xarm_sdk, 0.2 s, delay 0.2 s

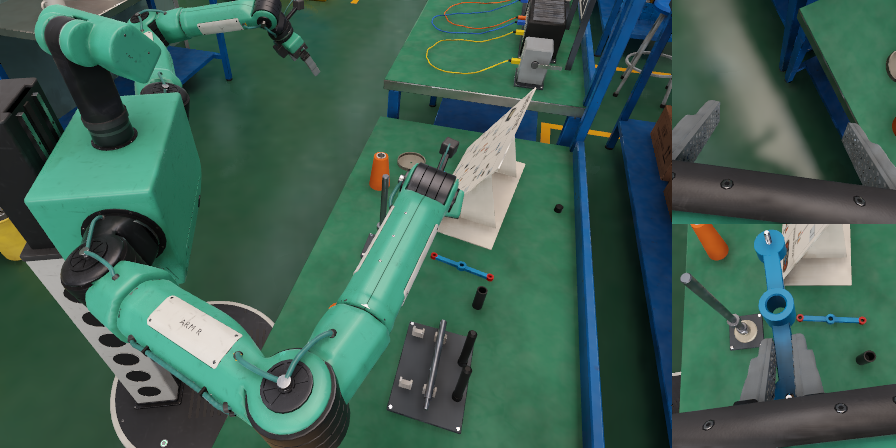R 638 -86 303, 26 61 -75, 92 -38 0, 15. L 417 598 292, 44 27 -86, 50 -87 -2, 110. Base. Camera 401 -726 921, 5 70 -71, 100 -10 -2
right.set_servo_cartesian([638.4, -85.9, 302.5, 179.7, -41.4, 67.6])
right.set_gripper_position(117)
left.set_servo_cartesian([416.6, 597.8, 291.7, -178.9, -30.8, 29.5])
left.set_gripper_position(850)
base.move(0.0, 0.0, 0.0)

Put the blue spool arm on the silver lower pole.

right.set_servo_cartesian([599.0, -0.9, 301.8, 179.7, -41.4, 67.1])
right.set_gripper_position(0)
left.set_servo_cartesian([416.4, 598.3, 291.4, -179.0, -30.9, 29.5])
